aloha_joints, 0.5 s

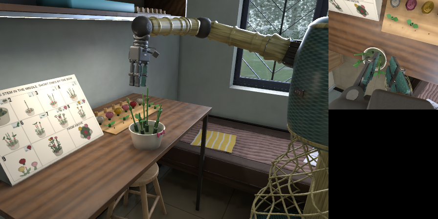R joints 106 42 79 91 -76 -80 86, 834 -176 245, 9 15 -99, -61 -77 -17, 31. Torso joints 612. Camera 839 855 493, -11 -93 -34, -99 11 2
[1.858, 0.732, 1.373, 1.592, -1.323, -1.395, 1.506, 0.27, 0.612]

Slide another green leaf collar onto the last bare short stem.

[1.788, 0.712, 1.387, 1.512, -1.347, -1.418, 1.078, 0.27, 0.613]
